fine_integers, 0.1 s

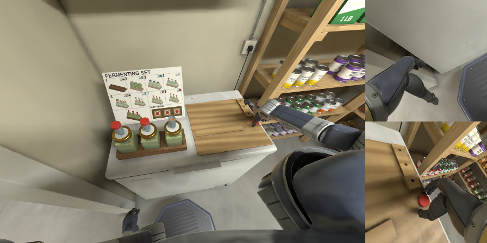R 459 -568 873, -1 0 -100, 55 -83 0, 52, tips 15 13 124, 24 80 125, 6 81 126, -10 40 66, -21 39 59. L 171 236 521, 0 0 -100, -100 1 0, 96, tips 15 12 123, 21 -106 124, 4 -106 125, -13 -107 122, -28 -104 102. Base. Head -14 52. Camera 105 -21 1482, 60 -15 -79, -25 -97 0
45909,-56755,87332,-30073,-9022,103,5211,1488,1320,12418,2356,8013,12502,619,8050,12552,-954,4036,6645,-2143,3880,5947,17130,23596,52097,-22114,22270,15,9600,1509,1204,12307,2107,-10567,12423,401,-10621,12530,-1250,-10689,12154,-2810,-10438,10221,0,0,0,-2498,9014

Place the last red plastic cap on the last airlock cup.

45898,-56718,87259,-30067,-9016,97,5203,1495,1328,12420,2363,8050,12509,616,8055,12548,-954,4037,6652,-2123,3853,5923,17120,23606,52089,-22121,22277,-4,9600,1509,1204,12307,2107,-10566,12423,401,-10620,12530,-1250,-10689,12154,-2810,-10438,10221,1,-4,1,-2485,9003
